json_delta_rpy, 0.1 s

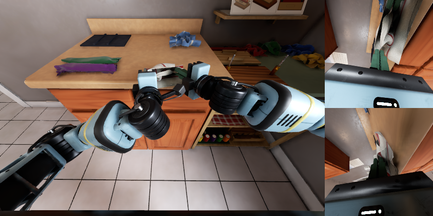R 623 -62 933, 85 51 -14, -14 -3 -99, 2. L 580 50 941, 99 11 -11, -11 -1 -99, 2. Base. Head 0 49. Camera 236 0 1157, 66 0 -75, 0 -100 0

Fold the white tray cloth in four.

{"right": {"position": {"x": 0.0, "y": 0.0, "z": -1.3}, "rotation": {"roll": -0.2, "pitch": 0.5, "yaw": 0.3}, "grip": 0.04}, "left": {"position": {"x": -0.2, "y": -0.5, "z": -2.1}, "rotation": {"roll": -0.2, "pitch": 0.3, "yaw": 0.0}, "grip": 0.00}}
